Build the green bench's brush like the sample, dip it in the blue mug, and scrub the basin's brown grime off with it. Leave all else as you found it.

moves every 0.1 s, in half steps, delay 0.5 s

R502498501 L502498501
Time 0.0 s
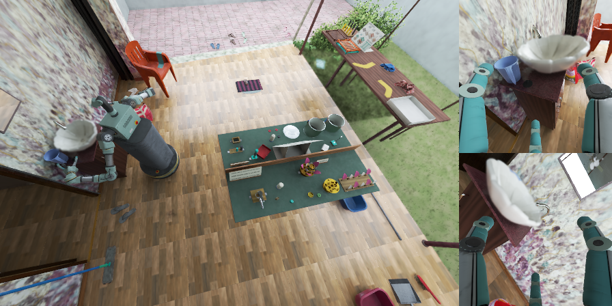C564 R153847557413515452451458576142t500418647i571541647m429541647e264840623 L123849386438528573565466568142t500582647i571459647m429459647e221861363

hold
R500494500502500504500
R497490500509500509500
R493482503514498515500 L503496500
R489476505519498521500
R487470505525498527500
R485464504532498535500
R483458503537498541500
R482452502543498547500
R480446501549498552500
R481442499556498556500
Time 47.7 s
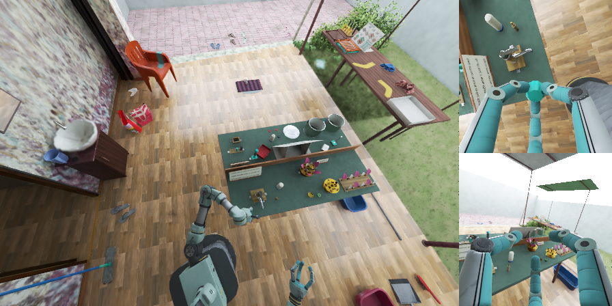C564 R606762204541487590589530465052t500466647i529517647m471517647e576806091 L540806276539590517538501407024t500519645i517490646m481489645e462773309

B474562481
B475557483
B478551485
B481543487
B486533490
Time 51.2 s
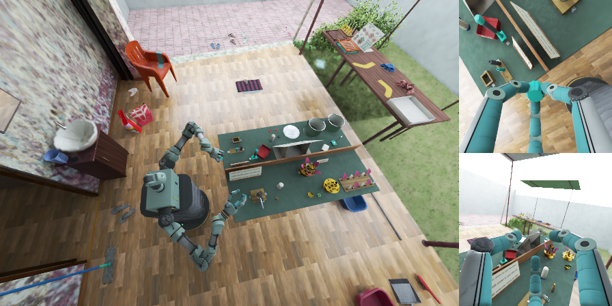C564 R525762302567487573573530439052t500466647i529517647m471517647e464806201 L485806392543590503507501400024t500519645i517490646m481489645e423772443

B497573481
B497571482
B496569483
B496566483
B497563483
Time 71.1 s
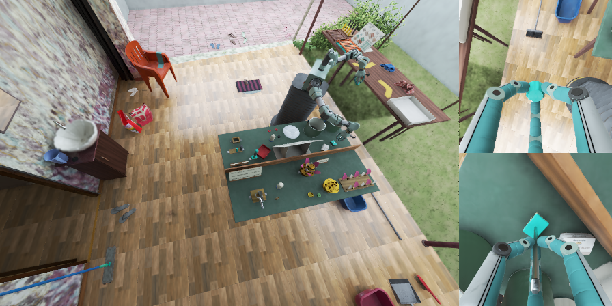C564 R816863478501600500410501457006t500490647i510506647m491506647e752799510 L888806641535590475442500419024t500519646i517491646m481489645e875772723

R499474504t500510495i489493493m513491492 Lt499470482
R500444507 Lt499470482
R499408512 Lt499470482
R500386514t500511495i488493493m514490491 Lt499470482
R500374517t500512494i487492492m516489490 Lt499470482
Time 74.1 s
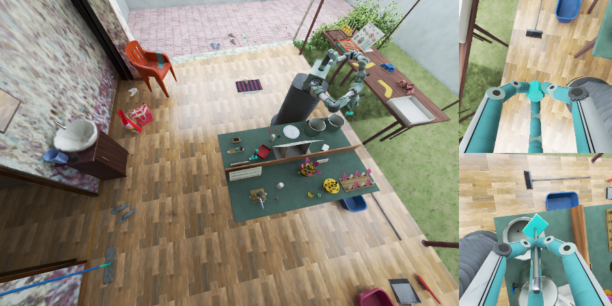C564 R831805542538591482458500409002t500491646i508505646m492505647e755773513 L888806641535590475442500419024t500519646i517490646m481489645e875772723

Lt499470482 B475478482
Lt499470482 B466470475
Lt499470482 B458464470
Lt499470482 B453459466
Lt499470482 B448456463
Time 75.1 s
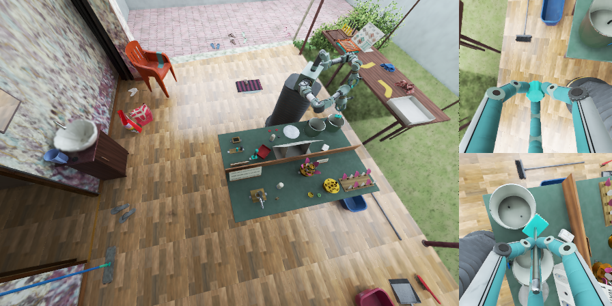C564 R791804530536591478449500414002t500491646i508504646m492505647e717773509 L859806623532590472433500426024t500519646i517491646m481489645e857772707

Lt499470482 B467472476
Lt499470482 B476479482
Lt499470482 B485487489
Lt499470482 B493493495
Lt499470482 B496492495
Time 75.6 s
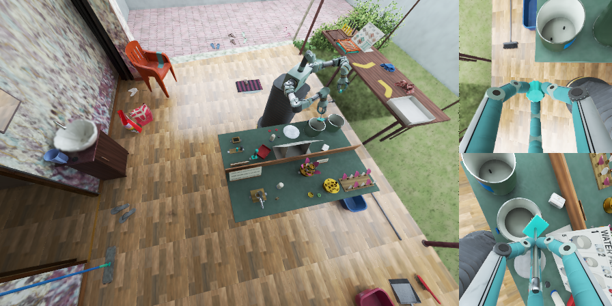C564 R742804521534590474439500421002t500491646i508504646m492505647e666773510 L820806604529590468425501434024t500519646i517491646m481489645e830772688

Lt499470482 B493483490
Lt499470482 B487472482
Lt499470482 B480461476
Lt499470482 B475451470
Lt499470482 B471444465
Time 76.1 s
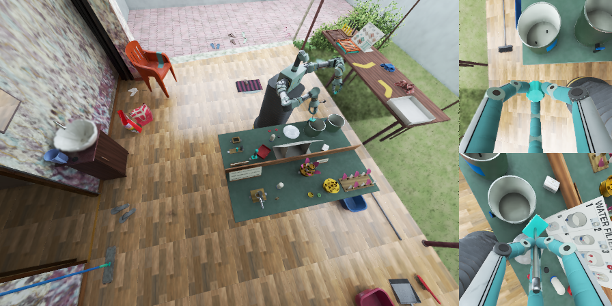C564 R724804519532590472435500424002t500491646i508504646m492505647e645773513 L806806599527590467422501438024t500519646i517491646m481489645e817773682

Lt499470482 B469440462
Lt499470482 B467438461
Lt499470481 B468438462
Lt499470481 B469441463
Lt499470482 B472446466
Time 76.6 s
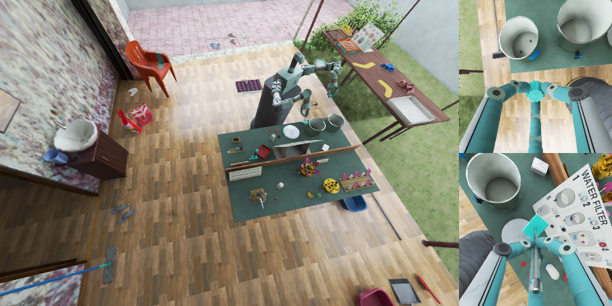C564 R690804509529591469428500431002t500491646i508504646m492505647e607773510 L779806581524590464416501446024t500519646i517491646m481489645e797772661

Lt499470482 B475453470
Lt499470482 B480461475
Lt499470481 B486471481
Lt499470481 B492482489
Lt499470481 B497492495
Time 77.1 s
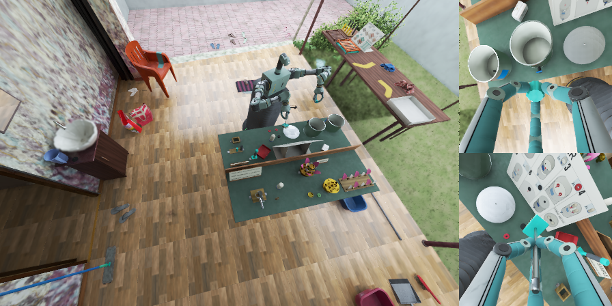C564 R643805501526591466420500440002t500491646i508504646m492505647e567773511 L741806562519590462410501456024t500519646i517491646m481489645e771772642

Lt499470482 B499493496
Lt499470482 B499485493
Lt499470481 B498474488
Lt499470481 B497463483
Rm516486488 Lt499470481 B496454478
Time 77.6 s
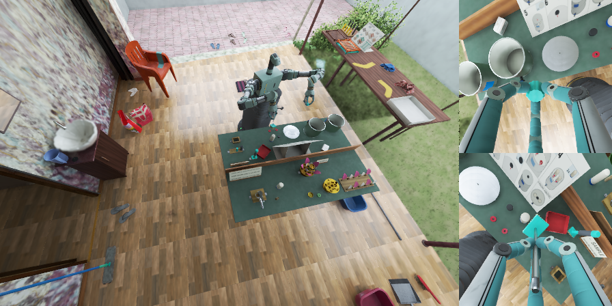C564 R616805499523591465416500445002t500491646i508504646m492505647e537773515 L717806553517590461407501462024t500519646i517491646m481489645e750773629

Lt499470481 B496445474
Lt499470481 B495440471
Lt498470481 B495436469
Lt498470481 B494434468
Lt498470481 B494433468
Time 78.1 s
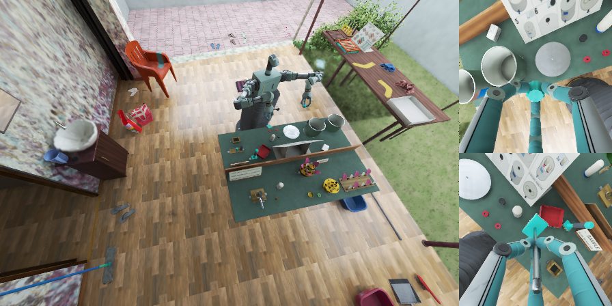C564 R602804495521591463414499449002t500491646i508504646m492505647e524773515 L705807545515590460406500466024t500519646i517491646m481489645e741772621

Lt498470481 B494433468
Lt498470481 B495435468
Lt498470481 B495439470
Lt498470481 B495445473
Rt499514492i485491490m517488488 Lt498470481 B496452477
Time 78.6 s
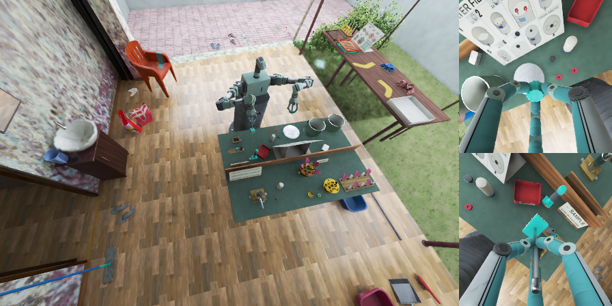C564 R552805484517591461409500459002t500491646i508504646m492504647e475773513 L661807521510590459403500477024t500519646i517491646m481489645e704772592

Lt498470481 B497461481
Lt498470481 B498471486
Lt498470481 B499481491
Lt498470481 B500491496
Lt498470481 B500490499
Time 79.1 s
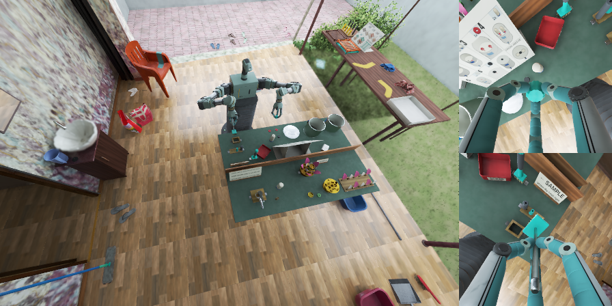C564 R512805479514591460405500468002t500491646i508504646m492504647e442773515 L623806506507590458401501486024t500519646i517491646m481489645e677772574

Lt498470481 B502479500
Lt498470481 B504464500
Lt498470481 B505454500
Lt498470481 B504451500
Lt498470481 B504457500
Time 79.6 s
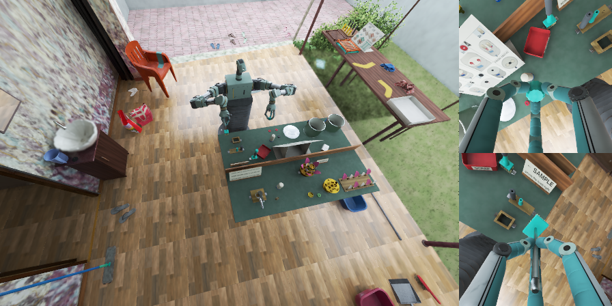C564 R496804479512591459404500471002t500491646i508504646m492504647e424773517 L609806502505590458400500490024t500519646i517491646m481489645e661773566

Lt498470481 B503470500
Lt498470481
Lt498470481
Lt498470481
Lt498470481
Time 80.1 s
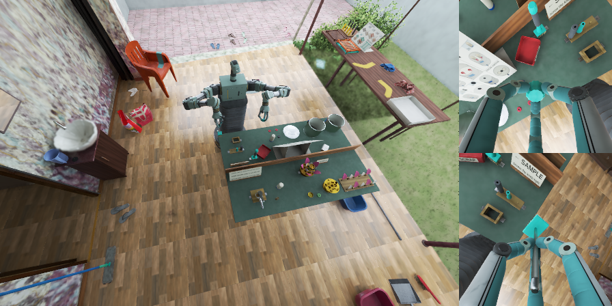C564 R476805473513591460404501471002t500491646i508504646m492504647e407773513 L588806496505590458400501490024t500519646i517491646m481489645e644772560

Lt498470481
Lt498470481
Lt498470481
Lt498470481
Lt498470481
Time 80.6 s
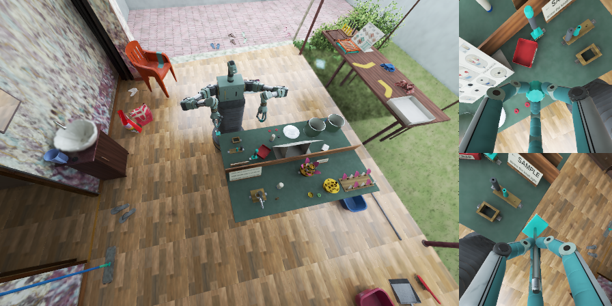C564 R476804472511591459404499471002t500491646i508504646m492504647e401772510 L588807496504590457401500490024t500519646i517491646m481489645e638773559

Rt499514492 Lt498470481
Rt499514492 Lt498470481
Rt499514492 Lt498470481
R500500503500502500500t499514492 L496502502500500503500t498470481
R514508505504512498500t499514492 L492520504501502508500t498470481
